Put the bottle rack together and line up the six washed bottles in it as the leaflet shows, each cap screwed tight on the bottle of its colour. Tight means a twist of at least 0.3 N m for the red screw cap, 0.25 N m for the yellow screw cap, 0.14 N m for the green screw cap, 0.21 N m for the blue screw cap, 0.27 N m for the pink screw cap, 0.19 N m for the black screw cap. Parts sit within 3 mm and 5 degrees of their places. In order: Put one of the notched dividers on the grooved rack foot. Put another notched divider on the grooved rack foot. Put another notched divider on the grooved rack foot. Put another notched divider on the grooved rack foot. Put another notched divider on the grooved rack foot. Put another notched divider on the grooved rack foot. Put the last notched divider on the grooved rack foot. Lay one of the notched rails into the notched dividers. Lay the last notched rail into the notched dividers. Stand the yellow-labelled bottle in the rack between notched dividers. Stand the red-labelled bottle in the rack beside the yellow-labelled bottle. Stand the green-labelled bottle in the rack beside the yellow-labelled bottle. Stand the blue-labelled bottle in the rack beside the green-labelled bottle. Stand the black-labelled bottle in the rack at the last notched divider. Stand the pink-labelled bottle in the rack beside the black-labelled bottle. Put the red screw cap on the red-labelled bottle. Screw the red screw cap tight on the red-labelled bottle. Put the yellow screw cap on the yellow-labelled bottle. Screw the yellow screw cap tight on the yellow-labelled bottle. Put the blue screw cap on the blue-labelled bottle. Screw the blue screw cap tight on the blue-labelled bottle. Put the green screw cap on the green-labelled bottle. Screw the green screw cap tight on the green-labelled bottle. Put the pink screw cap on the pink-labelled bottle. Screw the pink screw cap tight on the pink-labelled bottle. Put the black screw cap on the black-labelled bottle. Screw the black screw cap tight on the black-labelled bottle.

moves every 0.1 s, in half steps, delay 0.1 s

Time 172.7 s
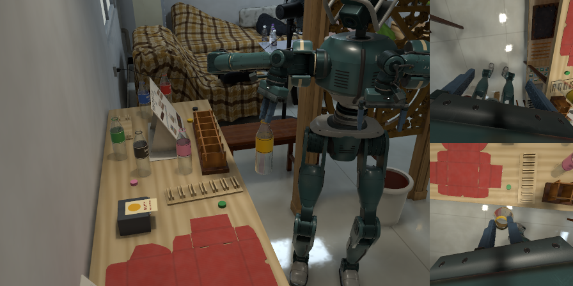C529 R538656569474595485453501588025e498620628 L624650535500600500401500515110e698607543

B497488482
B496484475
B495480469
B494476463
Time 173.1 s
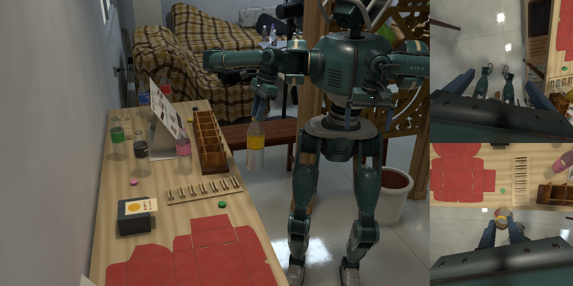C529 R525656581473595488460501592025e492620639 L609650540500600500403500523110e685607542

B492472458
B491469453
B491467449
B490465445
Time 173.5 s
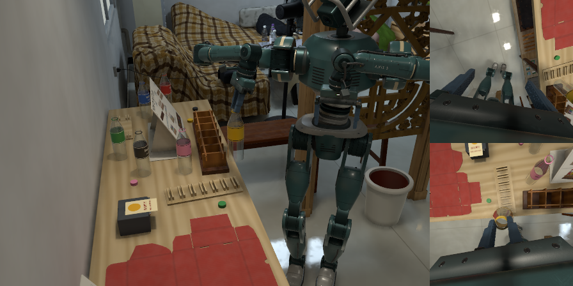C529 R505656603472595491474501596025e481620664 L582650551500600500407500537110e660606541

B489464443
B489463441
B489462440
B489461440
